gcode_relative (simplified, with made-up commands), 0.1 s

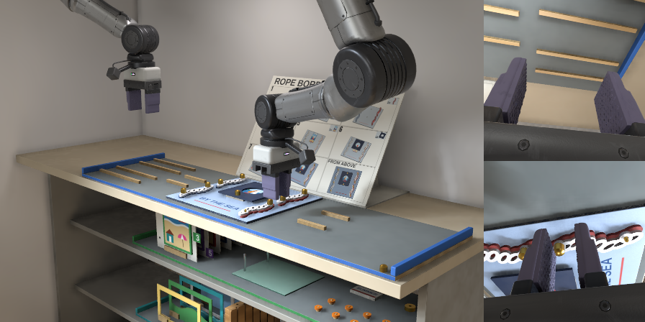R 167 -123 60, 0 0 -100, -100 -2 0, 22. L 151 340 197, 0 0 -100, -2 100 0, 67. Base. Camera -747 -977 415, 67 71 -22, 72 -69 0

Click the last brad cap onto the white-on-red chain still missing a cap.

T1 G91 G1 X-7.9 Y-26.3 Z0.6
